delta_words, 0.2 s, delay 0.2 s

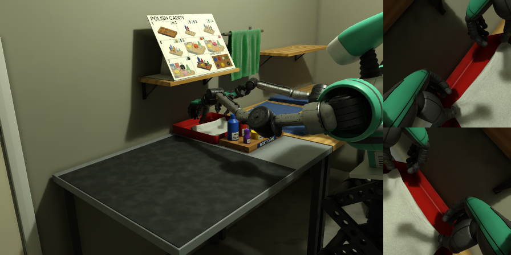R 144 483 1777, -24 95 22, -90 -30 33, 27, tips 15 26 124, 21 67 126, 4 68 125, -12 68 122, -27 70 109. L 21 482 1648, -24 95 22, 38 30 -88, 27, tips 15 -26 125, 21 -68 125, 4 -68 125, -13 -68 121, -28 -70 109. Base. Camera 1365, -1 30 95, 100 3 0

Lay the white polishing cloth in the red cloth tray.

R right 1 up 5 near 1 tipaway 0 open 1t500499500i500500500m500500500r500500500l500500500 L right 1 up 5 near 1 tipaway 0 open 1t500500500i500500500m500500500r500499500l500500500 B500500500
